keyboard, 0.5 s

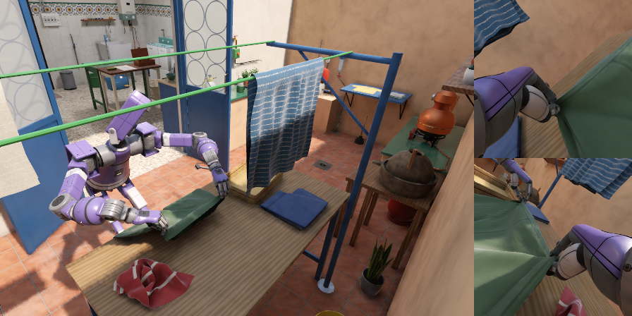R -292 861 866, 37 93 7, 91 -38 18, 0, tips 15 49 120, 21 59 126, 2 55 125, -12 51 122. L -47 862 1111, 20 91 -38, -43 42 80, 0, tips 18 -45 122, 21 -59 126, 5 -53 124, -13 -50 121. Base. Camera 995, 2 50 87, 100 -4 0

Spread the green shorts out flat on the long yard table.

B 95 0 0.0
